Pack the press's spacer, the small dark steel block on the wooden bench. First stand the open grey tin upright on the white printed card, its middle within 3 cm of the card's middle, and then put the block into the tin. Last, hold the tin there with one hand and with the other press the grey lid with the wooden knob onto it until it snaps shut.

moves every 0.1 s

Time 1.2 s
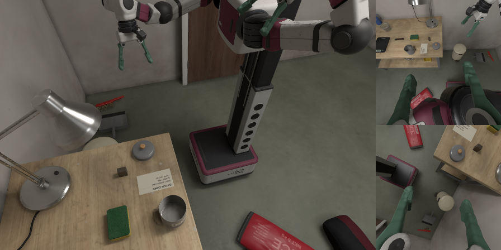C551 R449641435509596473411495454100e471618494 L544588416436574476455489588100e597577381

hold
L492505495500500496500
L480512488499499491500
L469518481499499487500
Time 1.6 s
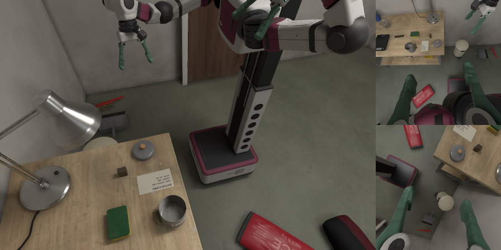C551 R449641435508596473411495454100e471618494 L538591413444579475453494588100e593575379

L464522476500499485500
L466524475500499486500
L471523476500499489500
L478519479500499492500
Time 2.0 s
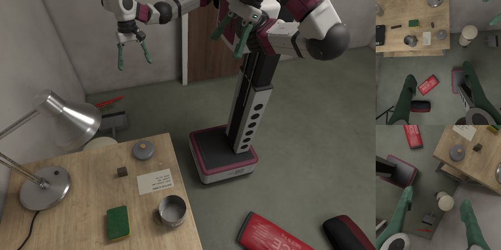C551 R448642435509596473411495454100e471618494 L524602402462589476452503588100e580576373

L484515484500499494500
L490509491500500497500
L496502497
hold
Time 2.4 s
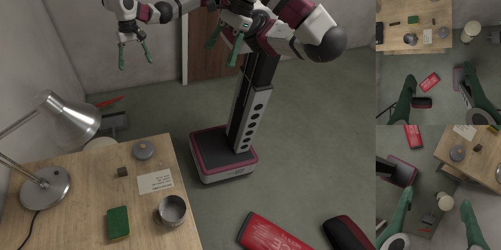C551 R449641435509596473411495454100e471618494 L520605398466591476452505587100e578576372

hold
L500500500
L498500500
L491500499502502501500
L479499497505505503500
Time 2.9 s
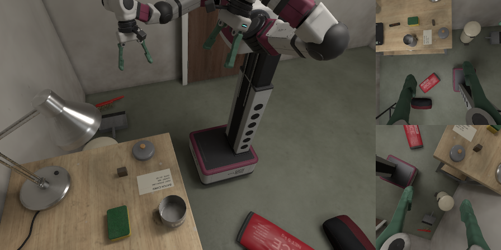C551 R449641435509596473411495454100e471618494 L519605398465591478453503588100e578576372

L464500492508507506500
L451502484510508509500e482521487
L442507473510508512500e479529484
L438516460509505513500
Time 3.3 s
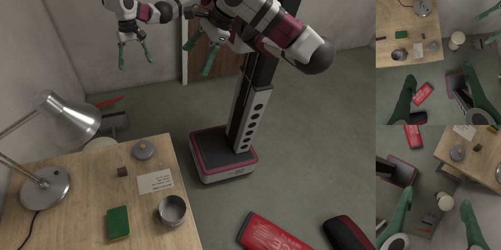C551 R449641435509596473411495454100e471618494 L499607391452588495464485592100e572584367

L440528445507502514500
L448543430502498513500
L464560418497493510500
L484575414493491506500
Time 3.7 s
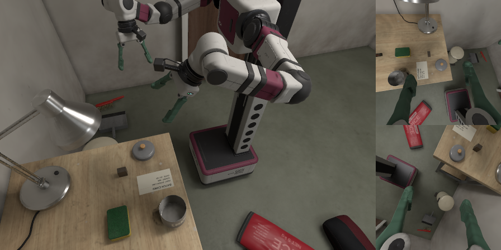C551 R449641435509596473411495454100e471618494 L477626361438579499466474590100e566605362

L505587415490490501500
L525590424488490497500
L538584438488491494500
L542571454490493492500
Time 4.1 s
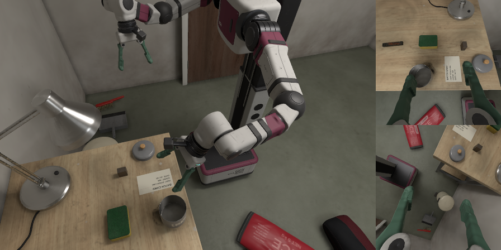C551 R449641434509596473411495454100e471618494 L485664328442579480454489588100e571623364

L537553469492495492500
L525532483494497494500
L511514493497498497500
hold
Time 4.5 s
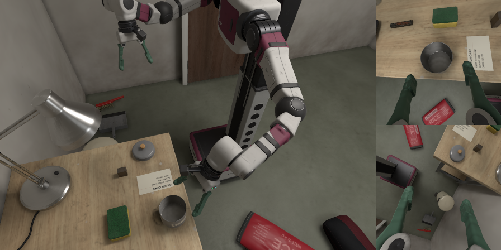C551 R449641435509596473411495454100e471618494 L497680319450582471449499586100e574629366

hold
hold
hold
hold
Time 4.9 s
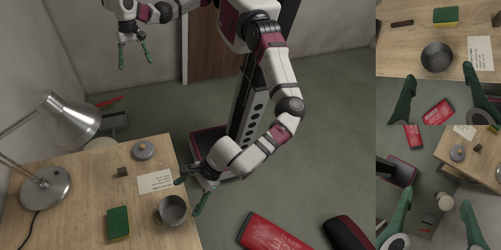C551 R449641435509596473411495454100e471618494 L497680319451582471449500586100e574629366

L494511497
L487523493
L483527491
L483527491
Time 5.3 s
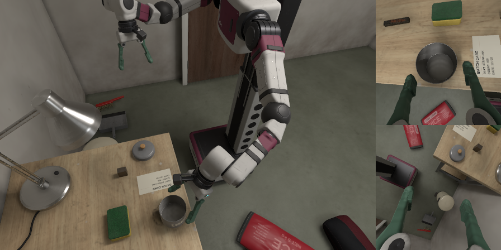C551 R449641435509596473411495454100e471618494 L491690316450582471449499586100e566636368

L486523493
L490517495
L495509498
hold
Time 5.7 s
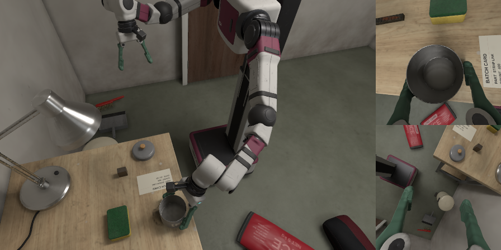C551 R449641435509596473411495454100e471618494 L487696314451582471449500586100e557641370

hold
hold
L500500500500500500470
L500500500
hold
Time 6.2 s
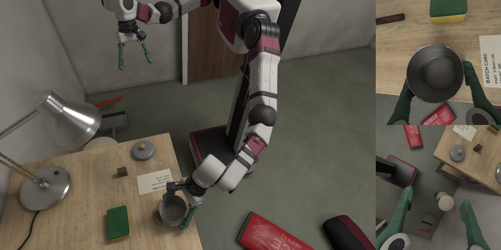C551 R449641435509596473411495454100e471618494 L487696314451582471449500586099e557641370

hold
hold
hold
hold
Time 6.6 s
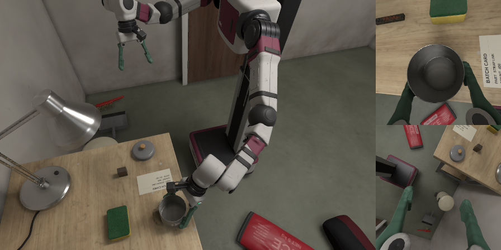C551 R449641435509596473411495454100e471618494 L487696314451582471449500586091e557641370

hold
hold
hold
L500500500
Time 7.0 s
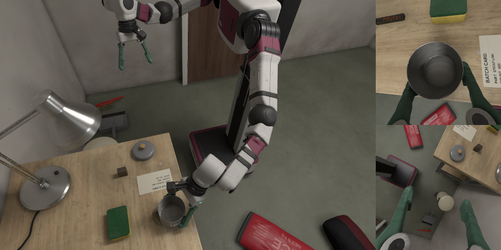C551 R449641435509596473411495454100e471618494 L487696314451582471449500586085e557641370

hold
hold
hold
L499487501
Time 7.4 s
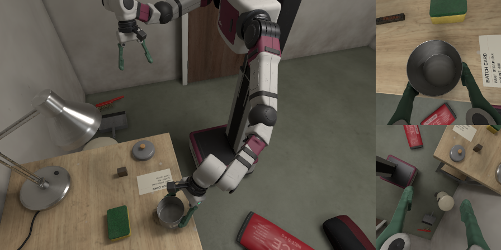C551 R449641435509596473411495454100e471618494 L488696314451582471449500586083e558641370

L497476504499501500500
L492480514500504500500
L486490526500507500500
L478496537500509500500
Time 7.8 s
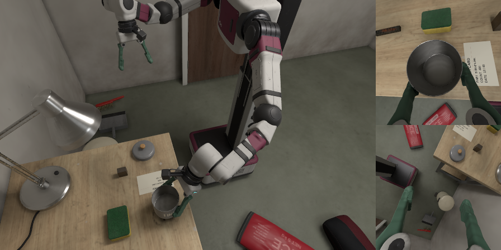C551 R449641435509596473411495454100e471618494 L483689322449582474455501590083e560639369

L473500543500511500500
L473501543500511500500
L476502540501510500500
L482506531501508500500
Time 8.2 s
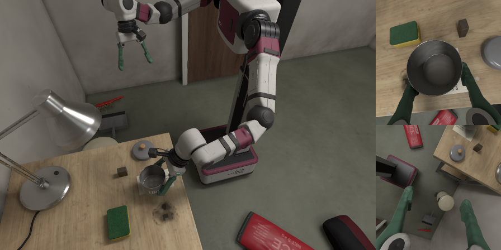C551 R449641435509596473411495454100e471618494 L471690340446582482470500595083e557644372

L489511520500505500500
L495514510
L499514503500501501500
L501509501
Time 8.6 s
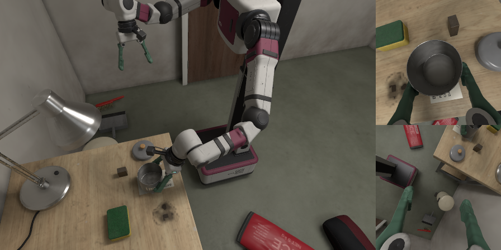C551 R449641435509596473411495454100e471618494 L469696344444582484473500596083e554648374

L501503500500500500500
hold
hold
L500502500500500499517
hold
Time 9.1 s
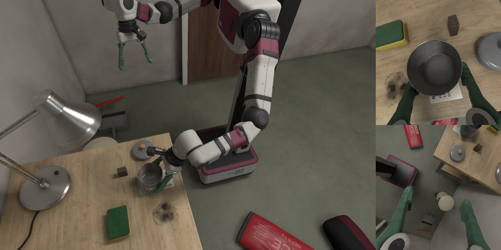C551 R449641435509596473411495454100e471618494 L469696344445582484473500596083e554649375

hold
hold
L500500500
hold
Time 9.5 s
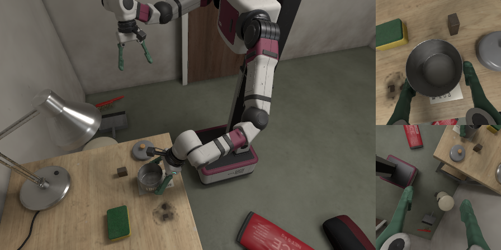C551 R449641435509596473411495454100e471618494 L469697344445582484473500596100e554649375

hold
hold
L507485502
L514471504
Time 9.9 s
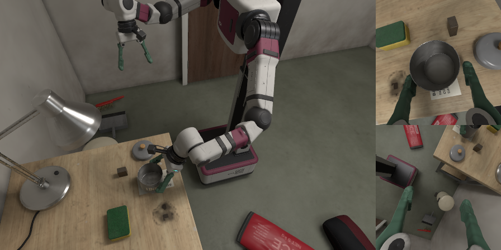C551 R449642435509596473411495454100e471618494 L471692344445582484473501596100e556647374

L517466505500500501500
L513464504500500502500
L500464498499500505500
L485465492498500509500
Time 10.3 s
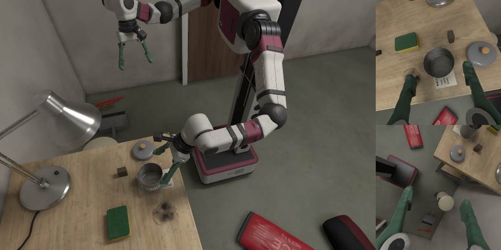C551 R449641435509596473411495454100e471618494 L473676344440578483473500596100e564638369

L471465489498500510500
L465470490498500509500
L463486498499500504500
L464503506500500498500
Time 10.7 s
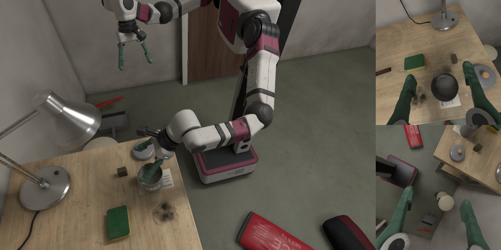C551 R449641435509596473411495454100e471618494 L458667342434572482473500596100e553637368

L468521514501499492500
L474535519503499487500
L482539520504499486500
L488536518503500488500
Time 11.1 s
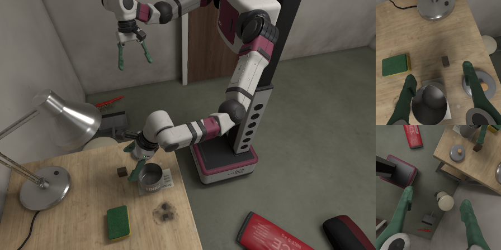C551 R449641435509596473411495454100e471618494 L447682349448584485472500596100e534642376

L492529515502500490500
L495521511502500492500
L498511506
hold
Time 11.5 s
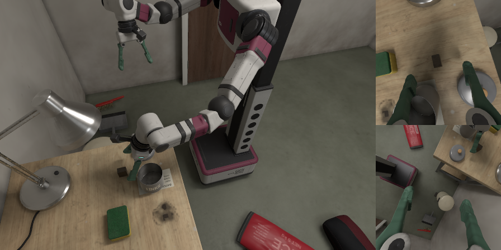C551 R449641435509596473411495454100e471618494 L445690353456589487472500596100e526643381

hold
hold
hold
L491508497500500499460
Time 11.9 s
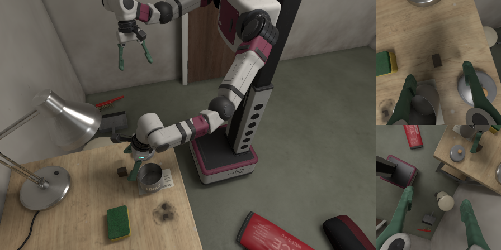C551 R449641435509596473411495454100e471618494 L445690353456589487472500596100e526643381

L483517495500500499460
L482518496500501500460
L485514496500501500500
L492507498500500500460
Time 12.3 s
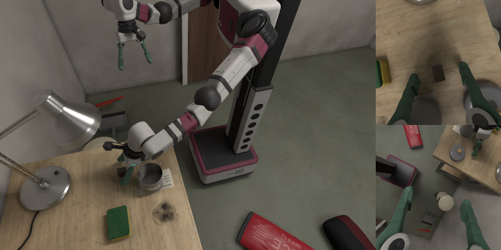C551 R448642435509596473411495454100e471618494 L438697351457590489473499596081e514636385

L498501500499500500460
hold
hold
hold
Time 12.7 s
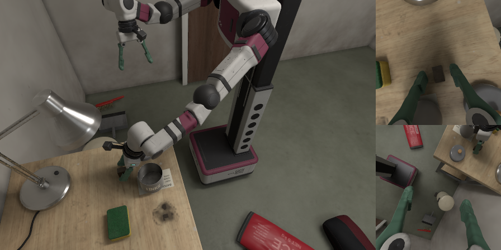C551 R449641435509596473411495454100e471618494 L438697351457589488473500596046e513635386

hold
hold
L500500500
hold
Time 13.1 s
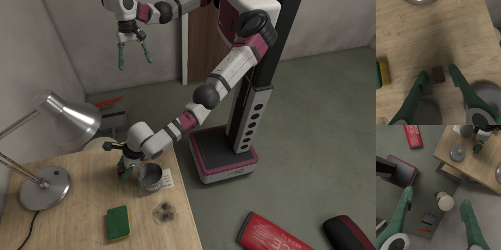C551 R449641435509596473411495454100e471618494 L438697351457589488473500596045e513635386

hold
L500500500500500500460
L500500500500500500460
L500500501500500500460
hold
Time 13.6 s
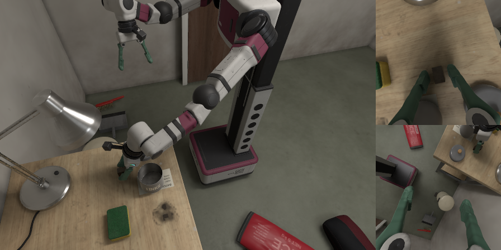C551 R449641435509596473411495454100e471618494 L438697351457589488473500596036e513635386

L501500500500500500460
hold
L500499500
hold
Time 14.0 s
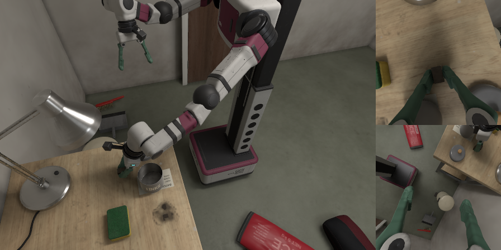C551 R449641435509596473411495454100e471618494 L438697351457589488473500596019e513635386

hold
hold
hold
hold
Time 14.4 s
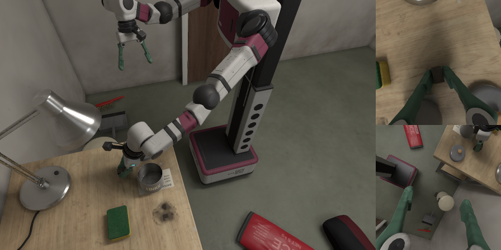C551 R449641435509596473411495454100e471618494 L438698351457589488473500596019e513635386

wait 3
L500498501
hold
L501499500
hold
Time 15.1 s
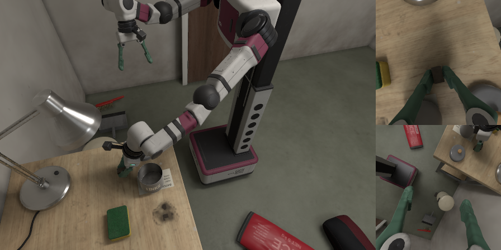C551 R449641435509596473411495454100e471618494 L438697351457589488473500596019e513635386

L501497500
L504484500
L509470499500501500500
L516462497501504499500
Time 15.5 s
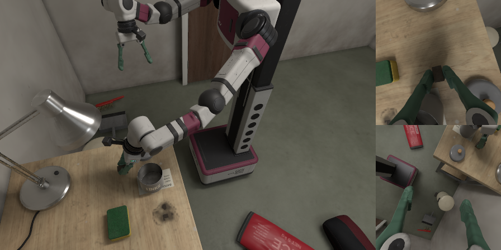C551 R449642435509596473411495454100e471618494 L440688350457589488474501597021e518637383

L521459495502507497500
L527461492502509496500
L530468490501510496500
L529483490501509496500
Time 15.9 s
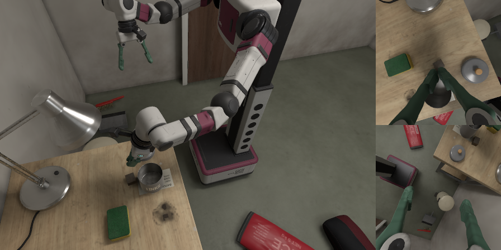C551 R449641435509596473411495454100e471618494 L452673347460591494487501599000e527633375

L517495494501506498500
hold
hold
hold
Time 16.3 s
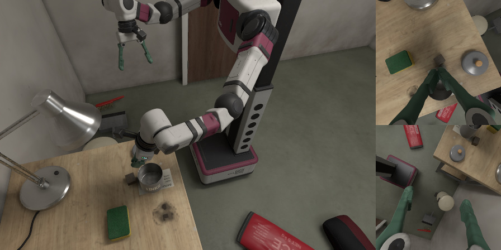C551 R449641435509596473411495454100e471618494 L455673346461592496491500600000e530632373

L501506514500505503540
L504512529500510505540
L506517538500512507540
L505518542500514508540
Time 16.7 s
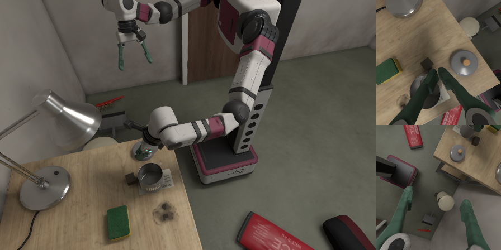C551 R449641435509596473411495454100e471618494 L456679359453588502506501600005e537640374

L504517541501514507540
L504516537502512506535
L503513530502510505500
L503510523502508504500
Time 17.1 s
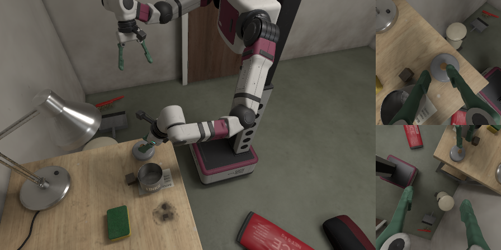C551 R449641435509596473411495454100e471618494 L458685374447584512523500597040e544650377

L502505512
hold
hold
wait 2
L500500500
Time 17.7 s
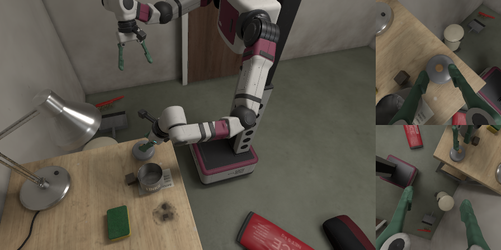C551 R449641435509596473411495454100e471618494 L458686375446583514524500597044e545651378

L500501500
hold
hold
hold
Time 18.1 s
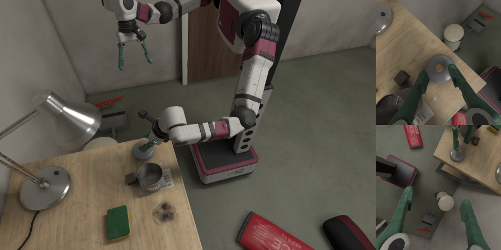C551 R449641435509596473411495454100e471618494 L458686375446583514524500597044e545651378

L495509503
L489518504500501501500
L488518504
L490515503
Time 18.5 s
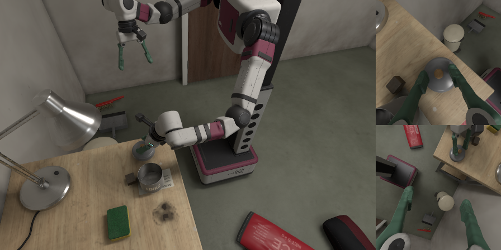C551 R449641435509596473411495454100e471618494 L454693377446583515525500597044e542654382

L495508502
L500502501
hold
hold
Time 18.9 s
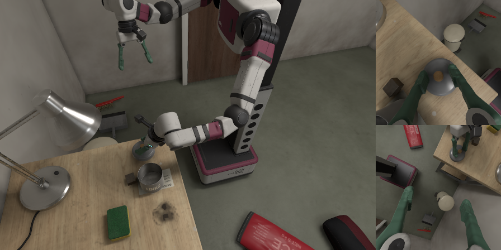C551 R449641435509596473411495454100e471618494 L453694377446583514525500597044e541655383

L500500500500500500460
L499500500500500500460
L499500500500500500460
L500500500500500500460
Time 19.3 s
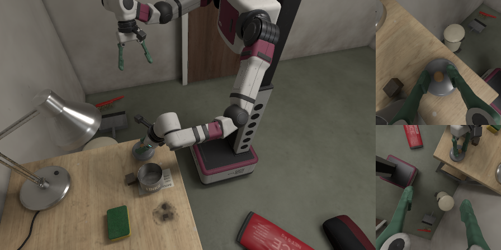C551 R449641435509596473411495454100e471618494 L453694377446583514525500597033e541655383

L501500501500500500464
hold
hold
L500499500
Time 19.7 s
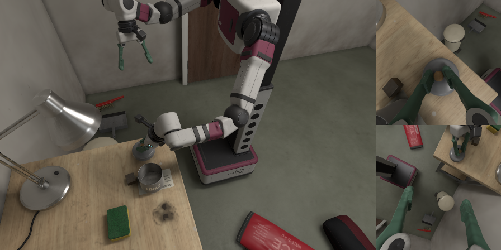C551 R449641435509596473411495454100e471618494 L453694377446583514525500597020e541655383

hold
hold
L500500500
hold
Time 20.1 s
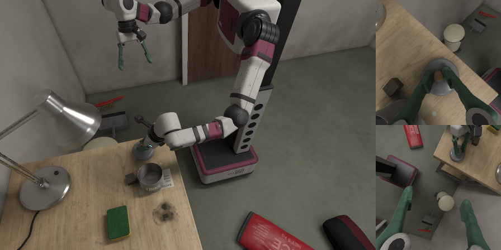C551 R449641435509596473411495454100e471618494 L453694377446583514525500597019e541655383

hold
L492492498500497500500
L483485495500494500500
L469489491499491500500
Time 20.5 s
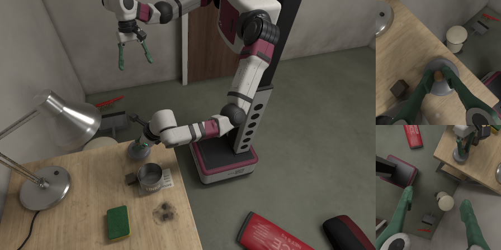C551 R449641435509596473411495454100e471618494 L448690375445583511519500598019e537653383

L457496487499487500500
L456500487500486500500
L463502489499488500500
L477507492499492501500
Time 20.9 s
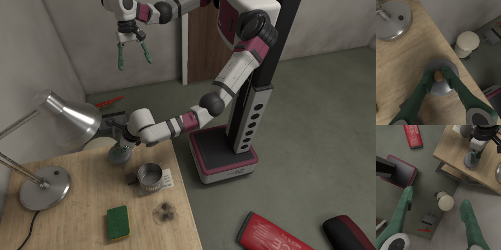C551 R448642435509596473411495454100e471618494 L430691370444583501502500600019e519645388

L489511496499495501500
L497508499
L500503499
hold
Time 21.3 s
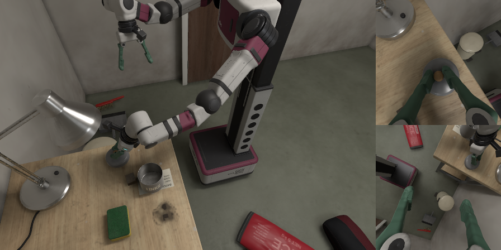C551 R449641435509596473411495454100e471618494 L429694369444583499499500600019e516644389

hold
L500500501500500500515
hold
hold
hold
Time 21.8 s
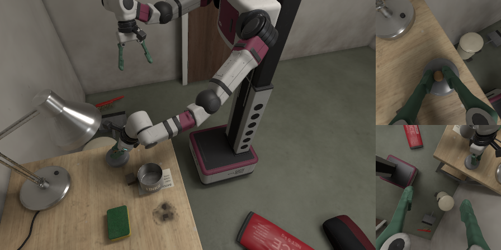C551 R449641435509596473411495454100e471618494 L428694369444583499499500600018e516644390

hold
hold
hold
hold
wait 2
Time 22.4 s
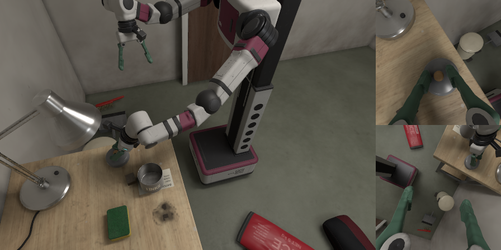C551 R449641435509596473411495454100e471618494 L428694369444583499499500600034e516644389

L508489501500500500512
L518480503
L528486510500498501500
L536496517500497501500
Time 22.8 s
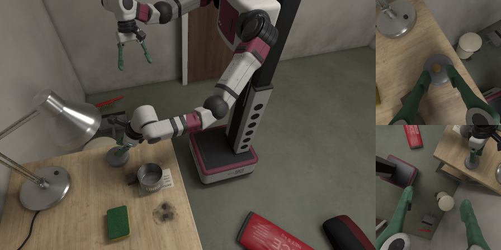C551 R449642435509596473411495454100e471618494 L435689371443582498497501600037e525649386

L543501518500496501500
L547504516501496502500
L550505509501495502500
L551505501500494502500
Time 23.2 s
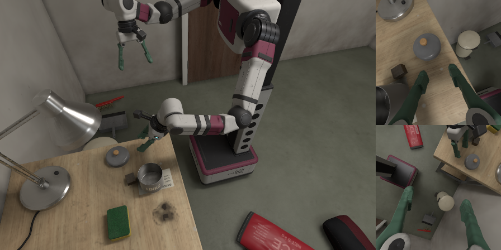C551 R449641435509596473411495454100e471618494 L456690378441580493490501599046e547658383

L549506489500494502500
L544506478501494502500
L537505467501494502500
L530504460500495502500
